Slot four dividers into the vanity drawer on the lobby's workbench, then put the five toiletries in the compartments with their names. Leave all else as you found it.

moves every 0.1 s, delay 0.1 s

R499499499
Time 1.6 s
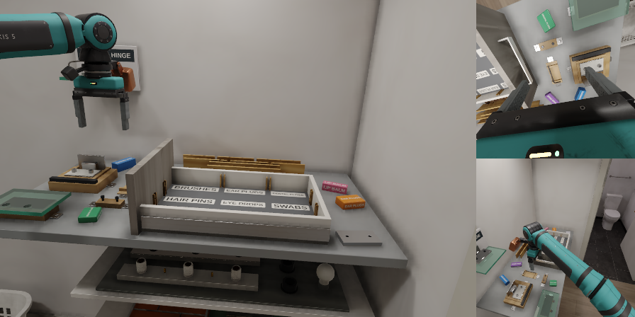C519 R410546448500600500401500513110

B499497500
B495488500
B490475500
B485463500
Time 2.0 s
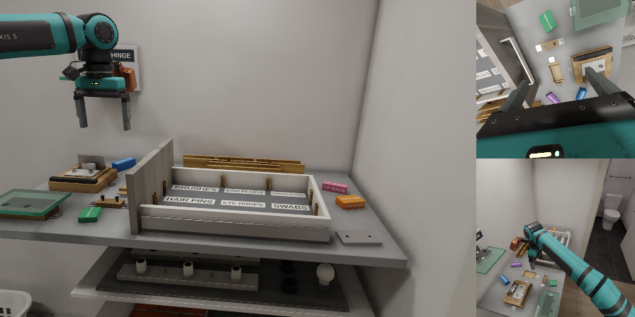C519 R413546446500600500401500513110

B482454499
B479447499
B477442499
B476440500
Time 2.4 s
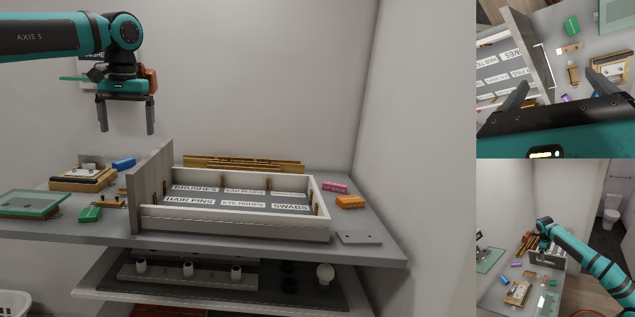C519 R436546434500600500401500513110

B477441499
B479446499
B481452499
B484461500
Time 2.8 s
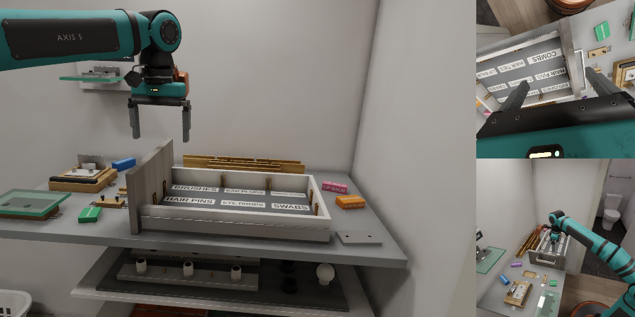C519 R456547422500600500401500513110

B489472500
B494485500
hold
hold
